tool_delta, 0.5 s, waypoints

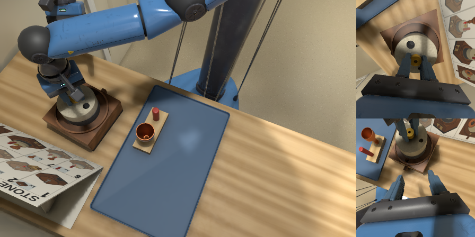R -274 619 498, 5 83 -56, -100 0 -9, 60. L -261 655 351, 0 100 0, -85 0 -52, 26. Base. Camera 805, 5 91 41, 100 -5 0

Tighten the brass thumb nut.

R500500501 L500501500500500495490 B500500500
